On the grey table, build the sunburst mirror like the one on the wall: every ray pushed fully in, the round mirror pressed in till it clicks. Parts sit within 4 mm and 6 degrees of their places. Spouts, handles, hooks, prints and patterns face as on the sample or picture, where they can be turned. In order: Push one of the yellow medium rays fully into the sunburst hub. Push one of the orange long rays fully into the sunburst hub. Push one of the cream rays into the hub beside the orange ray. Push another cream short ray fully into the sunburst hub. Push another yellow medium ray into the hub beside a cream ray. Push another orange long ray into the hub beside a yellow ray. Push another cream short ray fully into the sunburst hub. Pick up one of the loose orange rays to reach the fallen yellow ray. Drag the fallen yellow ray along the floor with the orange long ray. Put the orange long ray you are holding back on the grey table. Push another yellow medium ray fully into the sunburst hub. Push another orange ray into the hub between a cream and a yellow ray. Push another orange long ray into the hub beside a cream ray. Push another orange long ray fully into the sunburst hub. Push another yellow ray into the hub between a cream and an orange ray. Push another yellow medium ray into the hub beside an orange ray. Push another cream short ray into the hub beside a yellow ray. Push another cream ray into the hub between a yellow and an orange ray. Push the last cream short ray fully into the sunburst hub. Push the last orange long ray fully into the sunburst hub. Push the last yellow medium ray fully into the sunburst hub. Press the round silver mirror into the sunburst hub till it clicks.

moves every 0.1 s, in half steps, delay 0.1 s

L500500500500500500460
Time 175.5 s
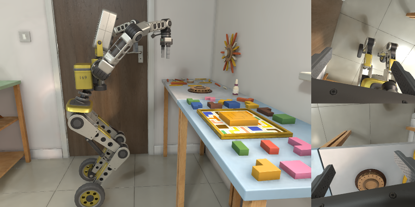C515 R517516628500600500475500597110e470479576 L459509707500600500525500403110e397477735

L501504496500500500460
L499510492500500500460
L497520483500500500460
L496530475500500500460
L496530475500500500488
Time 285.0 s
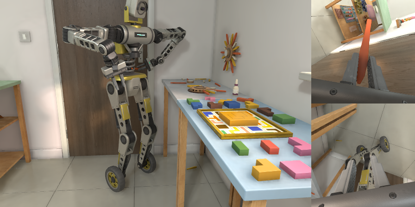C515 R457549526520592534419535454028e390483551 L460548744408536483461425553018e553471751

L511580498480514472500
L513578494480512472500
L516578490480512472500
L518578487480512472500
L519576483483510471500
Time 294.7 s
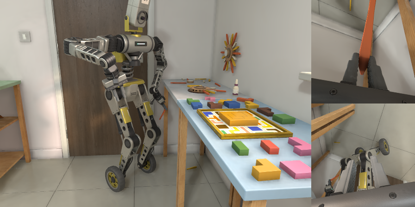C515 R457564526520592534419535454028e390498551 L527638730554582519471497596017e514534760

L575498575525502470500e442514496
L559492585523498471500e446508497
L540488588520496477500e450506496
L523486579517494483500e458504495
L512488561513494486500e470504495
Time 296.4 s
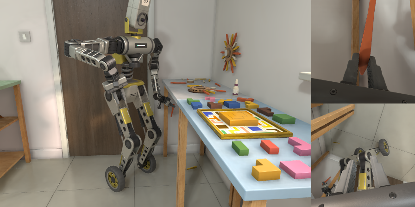C515 R457568526520592534419535454028e390502551 L545639759574554540465480592017e494541758

R500544500e500540500 L500542500e501542496
R500548500e502540498 L500548500e499548494
R500546500e502540498 L500546500e499546496
R500542500e500540500 L500542500e500542498
R500538500e500538500 L500538500e502540500
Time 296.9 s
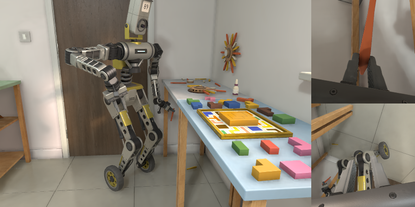C515 R457579526520592534419535454028e390512551 L545650759574554540465480592017e494552757

R500538500e500538500 L500538500e500540500
R500536500e500540500 L500536500e500538502
R500538500e500540500 L500538500e500538502
R500540500e500540500 L500540500e500542500
R500542500e500542500 L500542500e500542498
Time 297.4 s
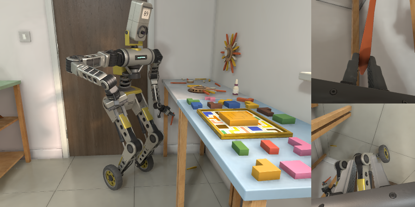C515 R457590526520592534419535454028e390523551 L545661759574554540465480592017e494563757

R500540500e500540500 L500540500e500540498
R500538500e500536500 L500538500e500538500
R500538498e500538500 L500538500e500538500
R500538500e500538500 L500538500e500538500
R500536500e500536500 L500534500e502536502
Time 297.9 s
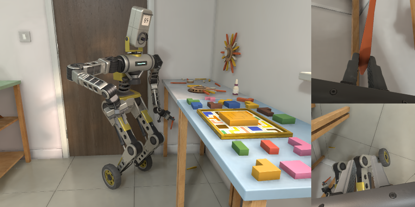C515 R457601526521592534419535454028e390534551 L545672759574554540465480592017e494574757

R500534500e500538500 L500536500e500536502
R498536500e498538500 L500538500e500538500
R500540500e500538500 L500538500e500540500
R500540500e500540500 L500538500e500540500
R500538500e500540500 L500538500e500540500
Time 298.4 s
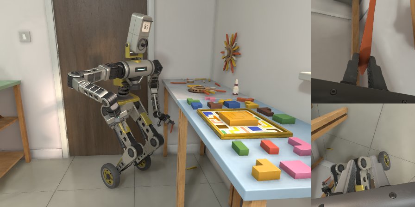C515 R457611526520592534419535454028e390544551 L545682759574554540465480592017e494584757

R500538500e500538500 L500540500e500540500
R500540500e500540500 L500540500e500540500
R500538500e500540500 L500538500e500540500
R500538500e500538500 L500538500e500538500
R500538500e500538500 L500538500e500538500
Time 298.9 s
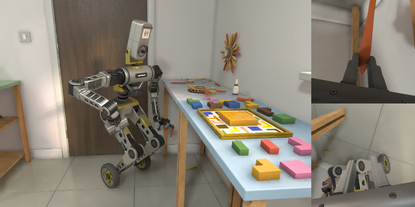C515 R457622526520592534419535454028e390555551 L545693759574554540465480592017e494595757

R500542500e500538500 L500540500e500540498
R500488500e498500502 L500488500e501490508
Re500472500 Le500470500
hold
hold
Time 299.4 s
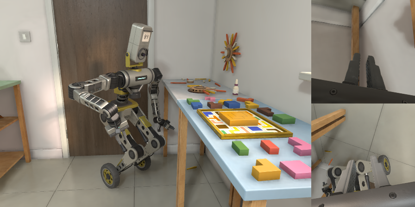C515 R457623526521592534419536454028e390558551 L545695759574554540465480592013e494597758

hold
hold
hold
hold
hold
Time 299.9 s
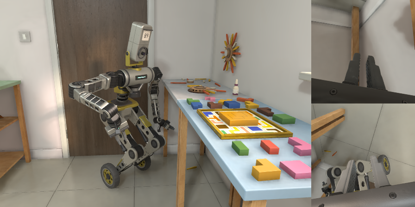C515 R457624526520592534419535454028e390558551 L545696759574554540465480592013e494597757

R500504500 L500504500
R500514500e500512500 L500512500e500514500
R500526500e500526500 L500526500e500526502
R500536500e500538500 L500538500e500538502
R500546500e500544500 L500548500e500546498
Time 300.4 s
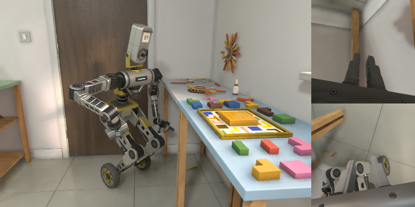C515 R457628526520592534419535454028e390560551 L545699759574554540465480592013e494600757

R500554500e502546500 L500554500e501552494
R500552500e502544500 L500550500e499550494
R500544500e500542500 L500544500e498544498
R500540500e500542500 L500542500e500542500
R500540500e500542500 L500542500e500542500
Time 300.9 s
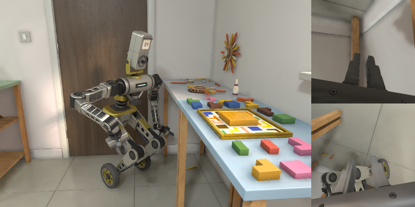C515 R457641526520592534419535454028e391572551 L545712759574554540465480592013e494613756

R500542500e500540500 L500540500e500540500
R500540500e500540500 L500538500e500540500
R500538500e500540500 L500538500e500538502
R500538500e500540500 L500538500e502540502
R500540500e500540500 L500540500e502540500
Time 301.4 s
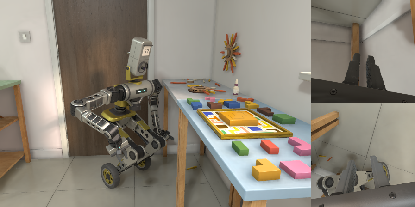C515 R457652526520592534419535454028e390584551 L545723759574554540465480592013e494624756

R500540500e500540500 L498540500e500540500
R500536500e500540500 L500536498e500536502
R500526500e498536502 L500526500e499528508
R500512500e498520502 L500512500e501516506
hold
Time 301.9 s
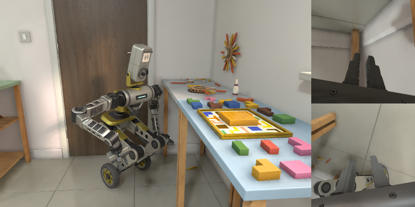C515 R457662526520592534419535454028e390594551 L545733759574554540465480592013e494634757

R500500500
hold
L500502500
hold
L500504500
L496516497497496504500
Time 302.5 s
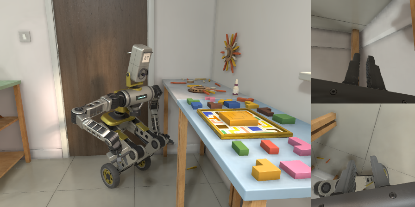C515 R457662526520592534419535454028e390595551 L545733759574554540465480592013e494635757

L491536490492490511500e508518489
L487556484487484516500e515526480
L484572473481478519500e523534471
L482584461476474522500e528540464
L483590446473472526500e534544457
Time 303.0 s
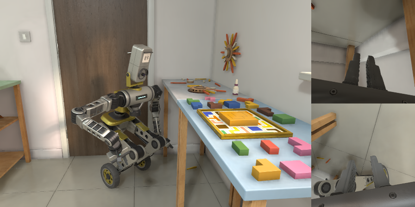C515 R457662526520592534419535454028e390595551 L542747754561567542455486588013e497640753

L487590433469468525500e539544452
L496584418466466523500e544542445
L506576406462466520500e548538441
L515564397462466518500e551532440
L527548397463466514500e552526442
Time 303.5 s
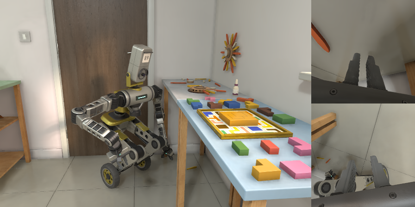C515 R457662526520592534419535454028e390595551 L541769733533589531432500573013e508652739

L539534399466468510500e550518446
L546524408469472505500e545514449
L546514419473476502500e538510456
L541506436480482501500e530504467
L532502453484488501500e522502475
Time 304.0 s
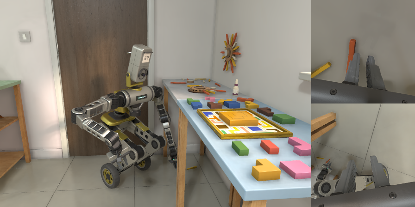C515 R457662526520592534419535454028e390595551 L552777708522597511415513551013e520657724

L518500475490492500500e513500486
L508500491
L500500498
hold
hold
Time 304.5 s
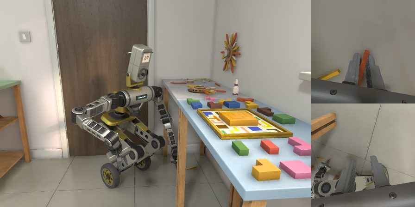C515 R457662526520592534419535454028e390595551 L555777703521598506412516546013e523657720

L499504504500500502505
L499506506
L499512506500502502500
L499516504499502504500
L500516502
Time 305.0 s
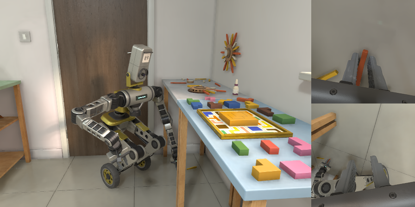C515 R457662526520592534419535454028e390595551 L555778704520598506413515546018e524657718

L502514500
L500512500
L502508500
hold
hold
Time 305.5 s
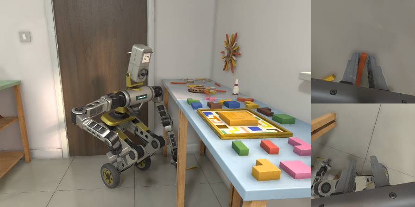C515 R457662526520592534419535454028e390595551 L555782704518598506412514546018e524659710

hold
L500500500500500498490
hold
hold
hold
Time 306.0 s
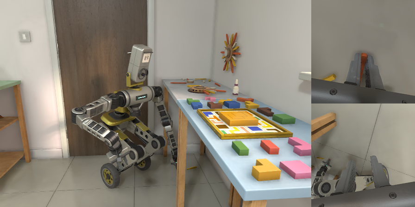C515 R457662526520592534419535454028e390595551 L555782704519598506413514546010e524659710

hold
hold
L497498506502502502500
L493494515502504502500
L489492531504506503500
L483492544505510505500
